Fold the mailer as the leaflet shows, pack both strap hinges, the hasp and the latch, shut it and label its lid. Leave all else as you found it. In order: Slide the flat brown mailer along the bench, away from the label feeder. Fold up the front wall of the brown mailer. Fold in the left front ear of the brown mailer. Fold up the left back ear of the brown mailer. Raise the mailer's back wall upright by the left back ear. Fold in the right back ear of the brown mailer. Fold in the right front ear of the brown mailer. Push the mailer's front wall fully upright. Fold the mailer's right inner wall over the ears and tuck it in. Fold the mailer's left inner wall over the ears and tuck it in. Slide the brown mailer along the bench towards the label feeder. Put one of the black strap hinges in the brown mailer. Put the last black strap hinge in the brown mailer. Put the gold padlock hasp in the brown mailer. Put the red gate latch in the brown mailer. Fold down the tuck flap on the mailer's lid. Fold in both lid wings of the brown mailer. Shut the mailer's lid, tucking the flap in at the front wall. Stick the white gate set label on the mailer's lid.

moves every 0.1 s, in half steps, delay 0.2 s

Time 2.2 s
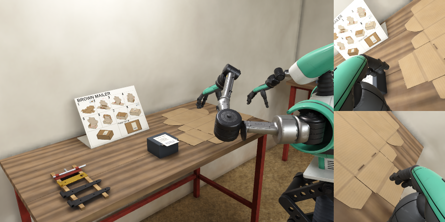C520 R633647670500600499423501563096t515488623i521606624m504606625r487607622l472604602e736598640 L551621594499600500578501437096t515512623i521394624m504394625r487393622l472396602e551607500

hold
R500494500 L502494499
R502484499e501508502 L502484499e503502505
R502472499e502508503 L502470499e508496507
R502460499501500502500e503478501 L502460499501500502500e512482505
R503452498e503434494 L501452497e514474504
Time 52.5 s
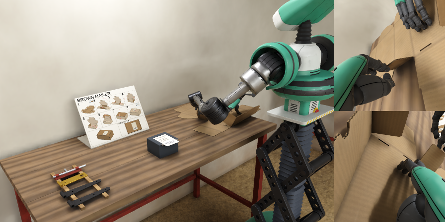C520 R600679695497600500419497442096t515463605i521630607m504631608r487631604l469625583e691603681 L540660670481594529455518412020t523430607i520400626m504388623r488390620l472392600e548611553

L470536475472496499500t499534514i501487494m500490493r500491494l500491492
L477566483479496496500t499541514i501485492m500489492r500489492l500493494
L490576499t497538509i501492495m500494495r500493495l499494495
L507558517497500499500t494535504i501497497m500499499r500498499l500496497
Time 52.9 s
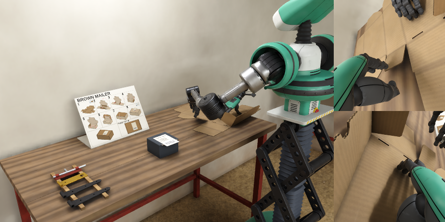C520 R600679695497600500419497442096t515463605i521630607m504631608r487631604l469625583e691603681 L535663664479597508458498409052t523453618i520391623m504381618r488383615l472387596e545608557

L523526533497502499500t494528501m500503502r500503502l502499500
L531496547497506499500t499519500m500504503r500504503l502501501
L535482554496512497500t498510499m500504503r500504503l501503503
L536474556495516496500t497504500m500504503r500504503l500503503
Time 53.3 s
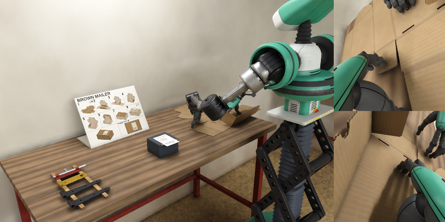C520 R600679695497600500419497442096t515463605i521630607m504631608r487631604l469625583e691603681 L537671668480598505457496410096t517495625i521385619m504379616r488380613l471383592e548611562

L536470556494516494500i500501501m500505503r500505503l500504503
Rt504510507 L536472556496516493500i500502502m500505503r500505503l500504503
L537478557496518493500i500504502m500505503r500505503l500504503
L538494559496516493500i500505503m500504503r500504503l500504503
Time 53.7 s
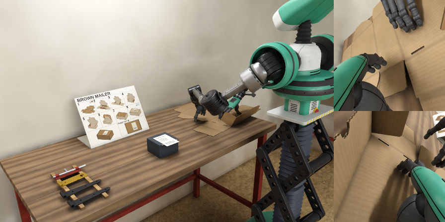C520 R600679695497600500419497442096t515463605i521630607m504631608r487631604l469625583e691603681 L545665679484599504447495415096t515501624i521385619m504384620r488386617l472388596e550609574

Rm500473510 L538514556497512495500i500505503m500504503r500504502l500504503
L532532544498508497500i500504503m500504503r500504502l500504503
L521544529i500505502m500505502r500505501l500504503
L511540516i500505502m500505502r500505501l500504502
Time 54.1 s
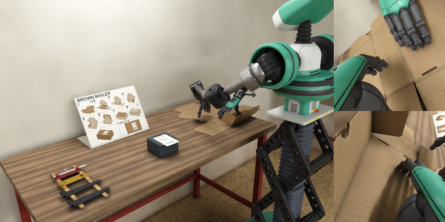C520 R600679695497600500419497442096t515463605i521630607m504631608r487631604l469625583e691603681 L554665690488599503438495422096t515501625i521391623m504390623r488391621l472392600e556606589

Li500503501m500505501r500505500l500503502
Li500502500m500504500r500504500l500503502
Li500503501m500504500r500504500l500503502
Li500503500m500504500r500504500l500503502
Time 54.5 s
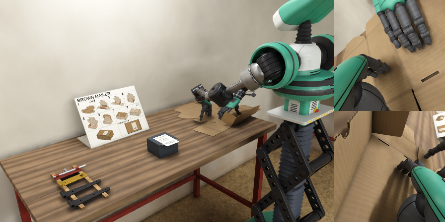C520 R600679695497600500419497442096t515463605i521630607m504631608r487631604l469625583e691603681 L556671693489599503437495422090t515501625i521397625m504396626r488397621l472397603e561606594

Lt501500500i500504500m500504500r500504500l500503502
Li500504500m500505500r500504500l500503502
Li500504500m500505500l501504502
Rm501473510 L504498511t500497500m500503500r500504500
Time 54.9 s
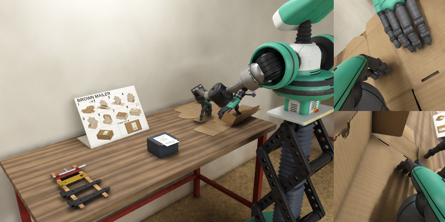C520 R600679695497600500419497442096t515463605i521630607m504631608r487631604l469625583e691603681 L556671693488599503437495422084t515501625i521402626m504401625r488402621l472401605e561606594

L520486528504504495500t500496500i500504500m500505500r500505500l500503501
L528470535507504492500i500503500m500505500r500505500l500504502
L516454521504502495500t500496500i500503500m500505500r500505500
L502450503t500496500i500503500m500505500r500505500l500505502e476490486
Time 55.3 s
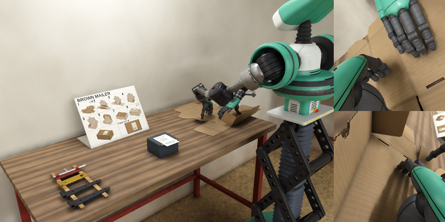C520 R600679695497600500419497442096t515463605i521630607m504631608r487631604l469625583e691603681 L559668696491599505436498423076t515498625i521407626m504407625r488408621l472406607e562606596

L493470495i500503500m500505500r499505500l500508501
L490492494499500498500t500497500i500503500m500505500r499505500
L489506492t500497500i500503500m500505500r500505500l500504500
L489508492t500497500i500503500m500505500r500505500l500505500
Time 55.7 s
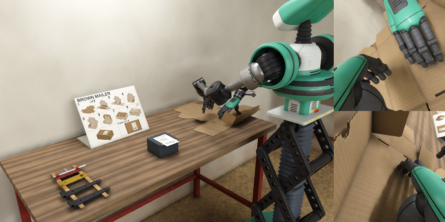C520 R600679695497600500419497442096t515463605i521630607m504631608r487631604l469625583e691603681 L560660696492599507436500423067t515494625i521411626m504413625r487414621l472414610e559604595

L485508490497500499500t500496500i500504500m500505500r500505500l500505500
L484508488m500505500r500505500l500505500
L486508487499500498500t500496500i500504500m500505500r500505500l500505500
L487506489t500496500i500504500m500505500r500505500l500505500
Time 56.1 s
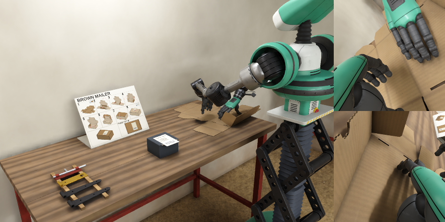C520 R600679695497600500419497442096t515463605i521630607m504631608r487631604l469625583e691603681 L557661693493600506436500423058t515490625i521415626m504419625r487420621l472420609e558605592

Lt500496500i500504500m500505500r500505500l500505500
Lt500496500i500504500m500505500r500505500l500505500
Lt500495500i500505500m500505500r500505500l500505500
Lt500495500i500505500m500505500r500505500l500505500
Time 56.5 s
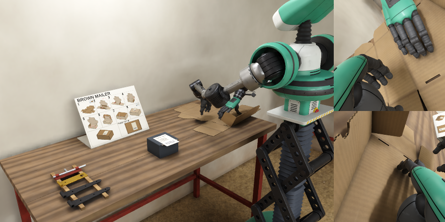C520 R600679695497600500419497442096t515463605i521630607m504631608r487631604l469625583e691603681 L555661690493600506436500423048t515485625i521420626m504425625r487426621l472426609e556606590

Lt500495500i500506500m500505500r500505500l500505500
Lt500495500i500506500m500505500r500505500l500505500
Lt500495500i500506500m500505500r500505500l501505500
Lt500494500i500506500m500505500r500505500l501506500
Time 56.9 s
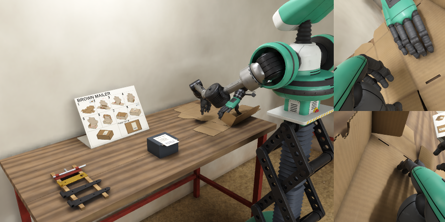C520 R600679695497600500419497442096t515463605i521630607m504631608r487631604l469625583e691603681 L556661691493600506436500423036t515480625i521426626m504432625r487433621l472432609e556605590

Lt500494500i500506500m500505500r500505500l500505500
Lt500494500i500506500m500505500r500505500l500505500
Lt500494500i500507500m500505500r500505500l500505500
Rt504510507 Lt500494500i500507500m500506500r500505500l500505500
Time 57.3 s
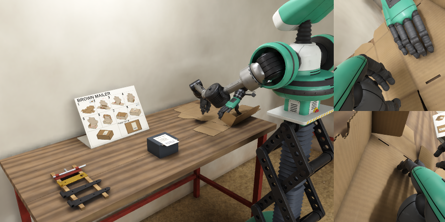C520 R600679695497600500419497442096t515463605i521630607m504631608r487631604l469625583e691603681 L556661691493600506436500423022t515473625i521434626m504438626r487439621l472439609e556605590

Lt499494500i500507500m500506500r500505500l500505500
Lt499494500i500507500m500506500r500505500l500504500
Lt500494500i500507500m500505500r500505500
Lt500494499i500506499r500503500
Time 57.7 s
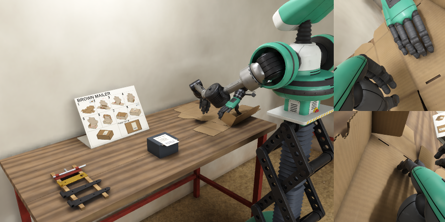C520 R600679695497600500419497442096t515463605i521630607m504631608r487631604l469625583e691603681 L556661691493600506436500423007t515466625i521442626m504445626r487445622l472445609e556605590

Lt500494499
Lt500494498i500505498m500502499
Lt502487495i500508497m500504498
Lt502482493i499511496m500505497
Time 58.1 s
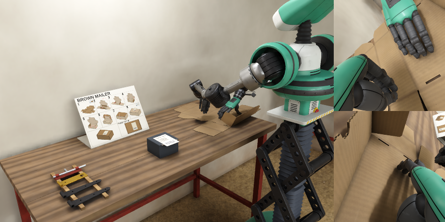C520 R600679695497600500419497442096t515463605i521630607m504631608r487631604l469625583e691603681 L556661691493600506436500423000t515460624i521448626m504449626r487449622l472447609e556605590

Lt501492497i499506498m500502499
Lt501499500i500503499m501500500
Lt501500500m501500500
Li500503499
Lt500498499m499500500
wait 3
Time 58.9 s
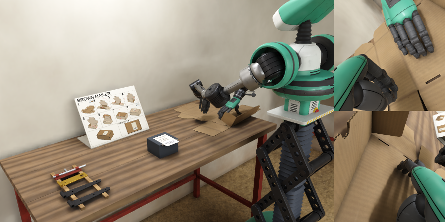C520 R600679695497600500419497442096t515463605i521630607m504631608r487631604l469625583e691603681 L556661691493600506436500423000t515459624i521449626m504450625r487449622l472447609e556605590

L480500484499496503500t500501500i500499500m500498501r500497501l499497500
L462498464501492506500t500519503i501480503m499478504r498479504l496482502
L455496456501488506500t500544501i502458502m500456503r498455502l497459498
Rt503510507 L458496457499488507500t501551497i500451497m501449498r499453499l500457494
L460498456499490507500t501538495i499467495m501466496r502469496l503468490
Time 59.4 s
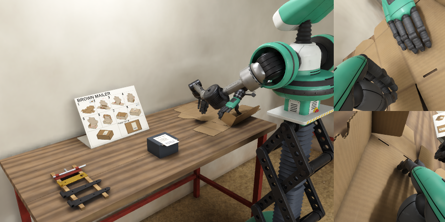C520 R600679695497600500419497442096t515463605i521630607m504631608r487631604l469625583e691603681 L552661687491599506438499421004t514463625i521444627m503444627r487443623l470442610e553606585

L459498454502490508500i498481494m501482495r502485496
L460502453502490508500t500506498m500492497r501491497l502493496
L459506452502490508500
Rt504510507 L462512452502492508500l500495497e481494442
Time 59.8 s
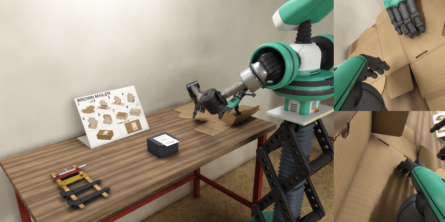C520 R600679695497600500419497442096t514463605i521630607m504631608r487631604l469625583e691603681 L543660676485599507445497417096t515514622i521395624m504394625r487396622l471398604e548608572

L465516458502492508500l500497498
L471520464504492507500
L477522471504494507500
L487536484506496503500
